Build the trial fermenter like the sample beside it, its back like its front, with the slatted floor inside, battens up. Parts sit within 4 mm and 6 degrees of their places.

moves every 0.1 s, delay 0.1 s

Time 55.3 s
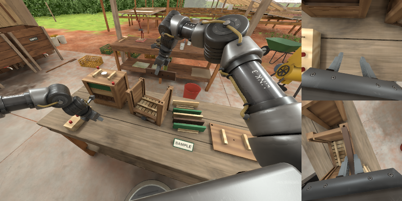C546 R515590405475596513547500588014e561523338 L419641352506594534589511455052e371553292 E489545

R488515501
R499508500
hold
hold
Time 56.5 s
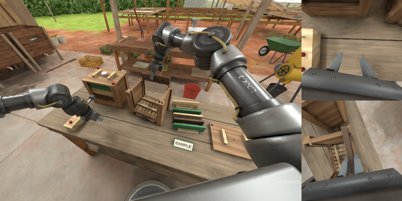C546 R509599406475596514547500588014e554530339 L419641352506594534589511455052e371553292 E489545

R498508500
R500508500501500502500
R500508500502500503500
R500509500502500505500
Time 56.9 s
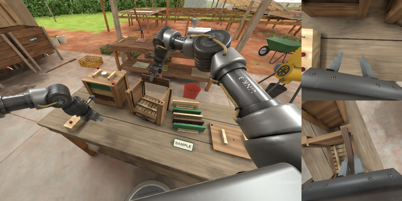C546 R509603406473595515547500588014e556532340 L419641352506594534589511455052e371553292 E489545

R500512500502500505500
R500517499502500504500
R500524499501500502500
R500534500
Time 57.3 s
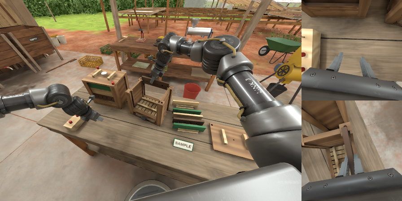C546 R509608406468593517547500588014e565536341 L419641352506594534589511455052e371553292 E489545

R500542500
R500547500
R500547500
R500547500
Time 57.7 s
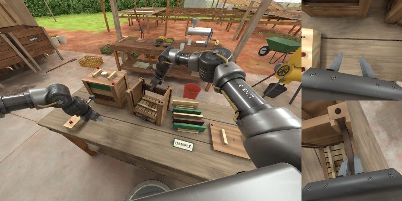C546 R509625406468593517547500588014e566545343 L419641352506594534589511455052e371553292 E489545

R500539499
R500528499
R500517499
R500511500
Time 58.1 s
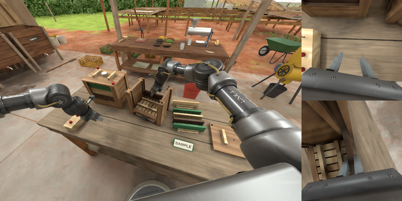C546 R509640405468593517547500588014e564556343 L419641352506594534589511455052e371553292 E489545

R500507499500500500516
R500503499
hold
hold
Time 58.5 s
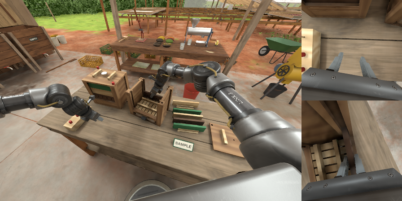C546 R509642405468593517547500588026e564558343 L419641352506594534589511455052e371553292 E489545

hold
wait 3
R500494500
R500485500
R500471500
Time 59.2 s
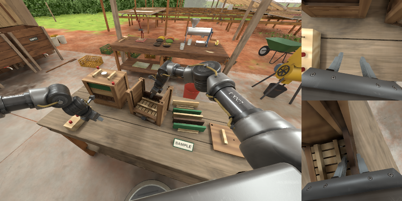C546 R509641405468593517547500588030e564558343 L419641352506594534589511455052e371553292 E489545

R501459500
R500448500
R500444499
R500440500
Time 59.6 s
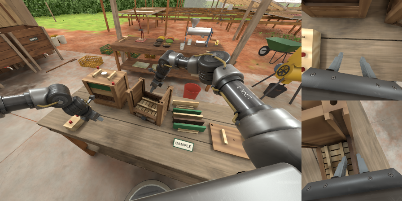C546 R509624406468593517547500588030e566548343 L419641352506594534589511455052e371553292 E489545

R501441499
R503443497
R508447493
R521457485
